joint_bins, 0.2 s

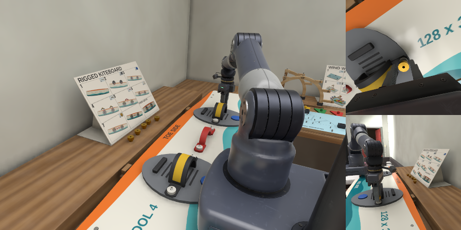R joints 72 78 27 0 75 -60, 271 -634 57, 0 0 -100, -20 -98 0, 36. Torso joints 594. Base. Camera 83 482 477, 37 -83 -42, -91 -42 3

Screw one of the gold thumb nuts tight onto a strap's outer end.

128 130 125 128 129 39 83 128 128 128 128
